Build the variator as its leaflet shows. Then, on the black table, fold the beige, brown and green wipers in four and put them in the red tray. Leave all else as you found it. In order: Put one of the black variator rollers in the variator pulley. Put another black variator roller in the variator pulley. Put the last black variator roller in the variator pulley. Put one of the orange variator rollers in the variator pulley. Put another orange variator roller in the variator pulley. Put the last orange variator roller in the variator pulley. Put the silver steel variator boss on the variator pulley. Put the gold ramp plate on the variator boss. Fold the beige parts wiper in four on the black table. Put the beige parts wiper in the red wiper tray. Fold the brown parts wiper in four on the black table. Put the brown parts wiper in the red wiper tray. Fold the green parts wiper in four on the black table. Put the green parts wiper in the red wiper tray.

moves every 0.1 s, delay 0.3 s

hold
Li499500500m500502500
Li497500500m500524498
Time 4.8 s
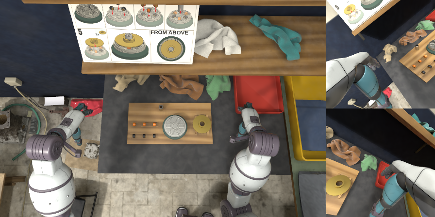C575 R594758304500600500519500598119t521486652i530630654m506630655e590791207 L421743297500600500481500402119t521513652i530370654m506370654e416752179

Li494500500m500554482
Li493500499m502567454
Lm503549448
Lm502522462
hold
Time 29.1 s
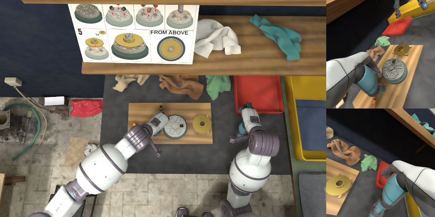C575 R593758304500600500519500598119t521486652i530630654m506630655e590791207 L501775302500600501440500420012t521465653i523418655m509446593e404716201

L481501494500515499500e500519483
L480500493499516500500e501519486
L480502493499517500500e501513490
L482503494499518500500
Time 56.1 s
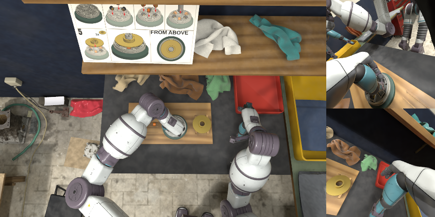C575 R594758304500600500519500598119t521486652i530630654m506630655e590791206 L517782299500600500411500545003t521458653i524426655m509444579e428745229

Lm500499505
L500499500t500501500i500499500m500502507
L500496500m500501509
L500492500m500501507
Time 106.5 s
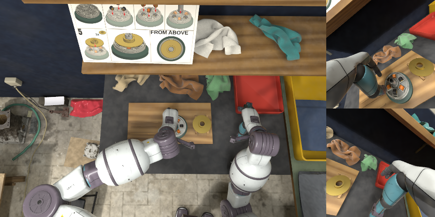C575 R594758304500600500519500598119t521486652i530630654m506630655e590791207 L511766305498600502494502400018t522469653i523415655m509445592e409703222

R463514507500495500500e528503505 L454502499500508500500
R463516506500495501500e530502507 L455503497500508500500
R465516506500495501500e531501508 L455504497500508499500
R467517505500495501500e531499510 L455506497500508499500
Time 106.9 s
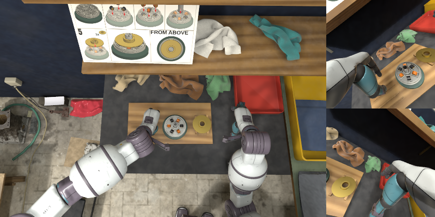C575 R585761306501600500516500599119t521486652i530630654m506630655e597792207 L492765303500600500484500401018t522469653i523415655m509445592e401689203

R470518504500495501500e528498509 L455507498500508500500
R473518504500495502500e524498508 L455509499500508500500e499486480
R476518504500495502500e521497507 L455511499500508500500e499489483
R479518503500495501500e521497507 L455514499500507500500
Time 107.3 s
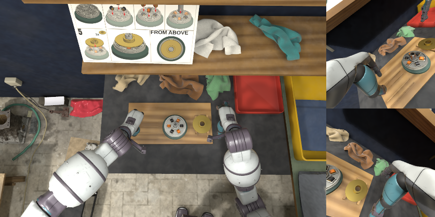C575 R569768308501600500508500600119t521486652i530630654m506630655e612792212 L471767302500600500471500404018t522469653i523415655m509445592e399677188

R481518502500496501500e521496506 L459514498500507500500
R483520501e521497505 L468512499500506500500
R487517501500499501500e518497505 L479508499500504500500
R491515499500499501500e515498503 L488505500
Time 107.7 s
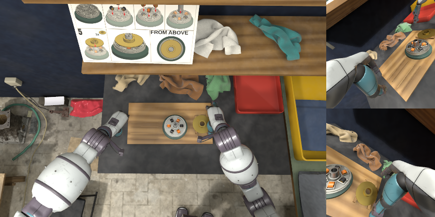C575 R561774309501600500503500600119t521486652i530630654m506630655e618791215 L456771302500600500462500407018t522469653i523415655m509445592e398673183

R495510499500499501500e513498503 L494502500
R497506500e512497504
Re509497504 L500501499
hold
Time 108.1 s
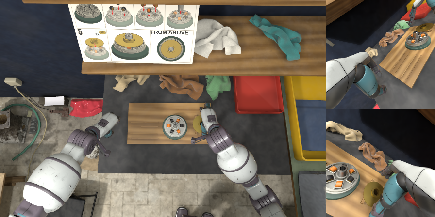C575 R555782310501600500501500600119t521486652i530630654m506630655e626789217 L446774301500600500457500410018t522469653i523415655m509445592e398672182

hold
hold
R500502499t500501501i500499501m500498500
R500505500t500501500i500499500m500499500
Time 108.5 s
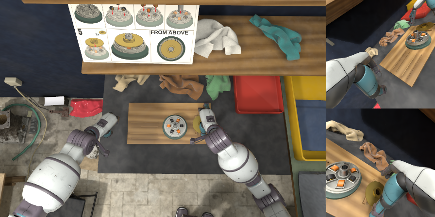C575 R555783310500600500500500600119t521486652i530630654m506630655e629788218 L445775301500600500457500410018t522469653i523415655m509445592e398672182

R500508500t500506502i500496501m500498500
R500510500t500503501i500499500
R500511499t500504501
R500511500t500507502i500501500m500498501
R500510500t500499500i500505499m500499500
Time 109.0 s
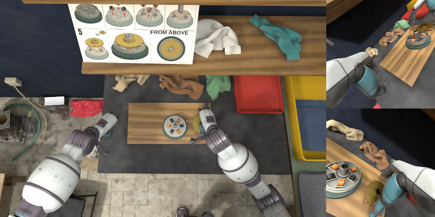C575 R555785309500600500500500600116t521489653i530623656m506629654e629789217 L445775301500600500457500410018t522469653i523415655m509445592e398672182

R500510500t500502501i500503499m500499500
R500509500t500504501i500499500m500498500
R500507500t500507501m500498500
R500504500t500505501i500501500
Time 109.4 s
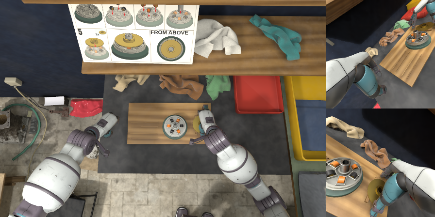C575 R555790309500600500500500600112t521493654i530624655m506627655e630790215 L445775301500600500457500410018t522469653i523415655m509445592e398672182

R500502500t500493498i500507498m500500499
Rm500501500
Rt500495498i500506498m500499500
Rt500503499i500502498m500495500
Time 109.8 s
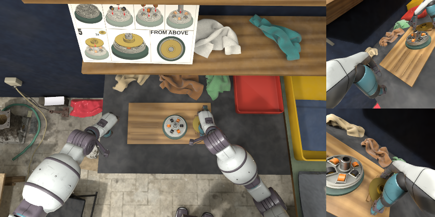C575 R555792309500600500500500600102t522499655i529618657m506625655e630791214 L445775301500600500457500410018t522469653i523415655m509445592e398672182

Rt500505500i500501499m500495500
Rt500506500i500502499m500495500
Rt500506500m500495500
Rt500506500m500495500
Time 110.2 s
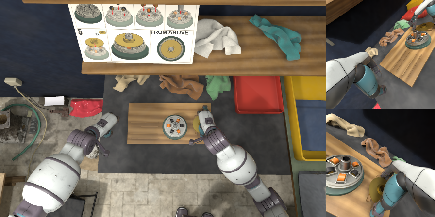C575 R555792309500600500500500600109t521493653i529621656m506624654e630791214 L445775301500600500457500410018t522469653i523415655m509445592e398672182

Rt500506500i501510497m500495500
Rt500506500m500495500
Rt500501500m500495500
Rt500501500m500499500
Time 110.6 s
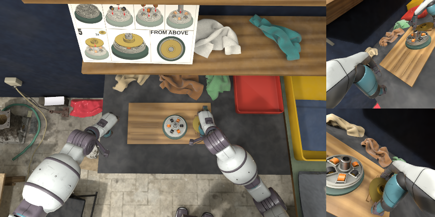C575 R555792309500600500500500600096t522501653i529618657m506617654e630791214 L445775301500600500457500410018t522469653i523415655m509445592e398672182

Rt500507501i500501500m500498500
Rt500515501i500496501m500496500
Rt500520500i500492502m500494500
Rt500517500m500493500
Rm500490500
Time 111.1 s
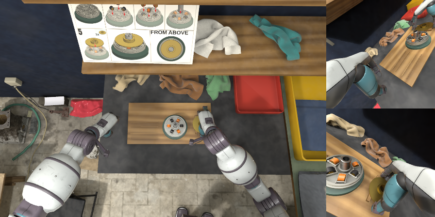C575 R555792310500600500500500600094t522504653i530623656m506614654e630791214 L445775301500600500457500410018t522469653i523415655m509445592e398672182

Rm501488499
hold
Rt499514499
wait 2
R500499500
